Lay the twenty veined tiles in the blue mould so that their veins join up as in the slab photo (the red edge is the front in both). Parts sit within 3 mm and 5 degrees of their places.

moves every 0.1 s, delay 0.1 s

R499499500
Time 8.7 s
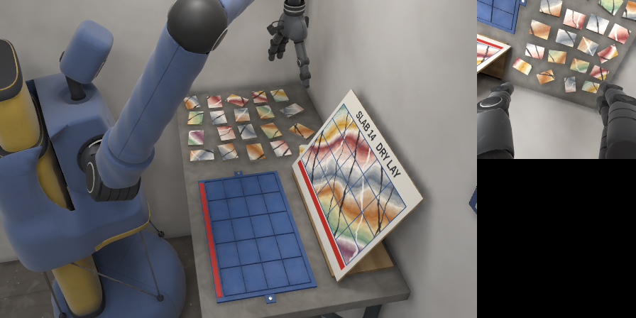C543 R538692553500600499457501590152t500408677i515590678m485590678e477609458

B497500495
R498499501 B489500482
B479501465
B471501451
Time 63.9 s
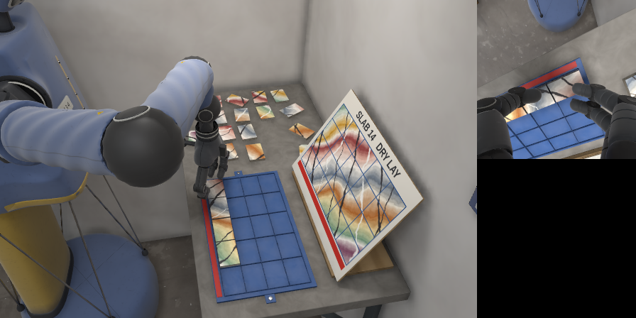C543 R476738476501600499525501597049t500464659i515535660m485535660e464615377

R483499566501462501500e530491560
R483499566502462500500e526493562
R484499565502462500500e522495563
R484499564501462500500e519495564
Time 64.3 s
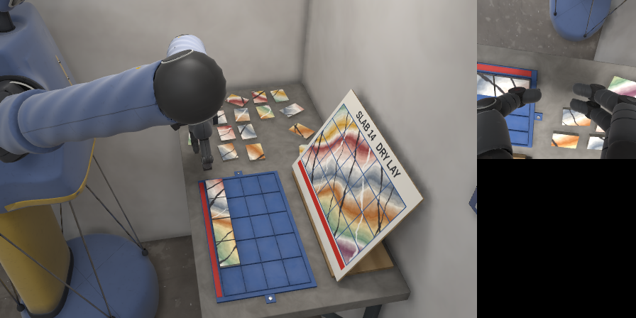C543 R469738505500600499468501595049t500464659i515535660m485535660e478609407

R484499561501462501500e515497560
R486499554501462501500e510498553
R489500542501463500500e506499540
R492502530501463500500e504500528
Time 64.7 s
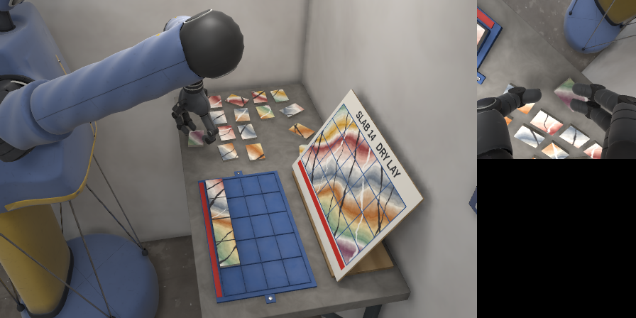C543 R464738530500600499422500562049t500464659i515535660m485535660e485606435

R496505517501466500500e503502515
R497509508501469500500e504505507
R498510503501476500500e504506502
R499508502501483500500
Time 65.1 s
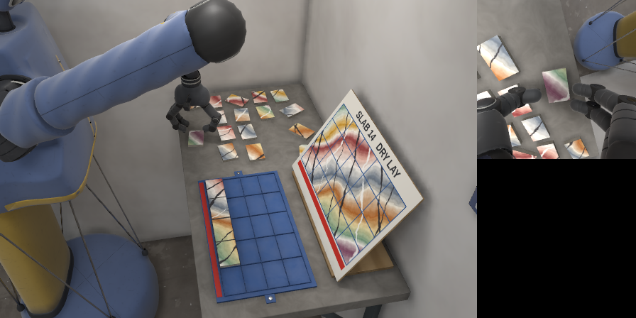C543 R462741539500600499401500515049t500464659i515535660m485535660e486606445

R499504501501491500500
R499502501500496499500
hold
hold
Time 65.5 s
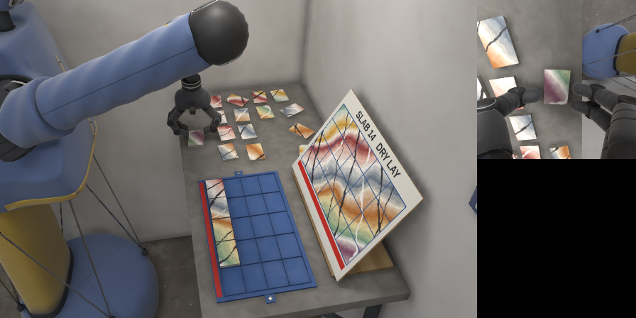C543 R462743539500600500400500497049t500464659i515535660m485535660e487607446

R499499500500500500500
hold
hold
hold
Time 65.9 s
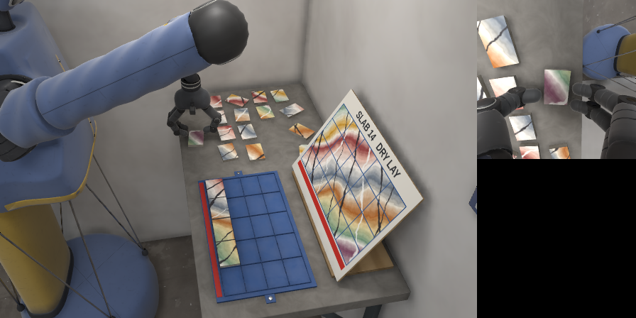C543 R462743539500600500400500497049t500464659i515535660m485535660e487607446

R499505501
R499511500
R499512500
R499509501
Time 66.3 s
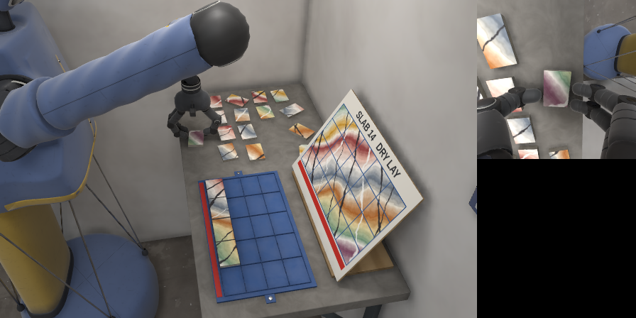C543 R461746539500600500400500497049t500464659i515535660m485535660e488609447

R499504501
hold
hold
R499499501t500504500i500496500m500496500
